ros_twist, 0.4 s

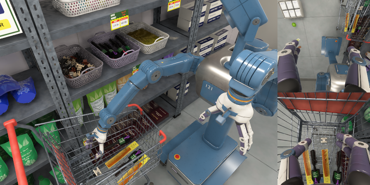R 798 -273 732, 52 0 -86, 0 -100 0, 66, tips 0 -42 146, 12 41 147, -12 41 147. L 550 225 1212, 0 0 -100, 0 -100 0, 126, tips 0 75 145, 12 -74 147, -12 -74 147. Camera 973 342 1706, -47 -57 -68, -77 64 0

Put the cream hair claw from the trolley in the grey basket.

right_twist: {linear: {x: 0.001, y: 0.000, z: -0.088}, angular: {x: 0.00, y: 0.00, z: 0.00}}
right_gripper: {position: 0.066}
right_thumb: {thumb_x: 0.000, thumb_y: 0.000, thumb_z: 0.000}
right_index: {index_x: 0.000, index_y: 0.000, index_z: 0.000}
right_middle: {middle_x: 0.000, middle_y: 0.000, middle_z: 0.000}
left_twist: {linear: {x: -0.001, y: -0.002, z: -0.089}, angular: {x: 0.00, y: 0.00, z: 0.00}}
left_gripper: {position: 0.126}
left_thumb: {thumb_x: 0.000, thumb_y: 0.000, thumb_z: 0.000}
left_index: {index_x: 0.000, index_y: 0.000, index_z: 0.000}
left_middle: {middle_x: 0.000, middle_y: 0.000, middle_z: 0.000}
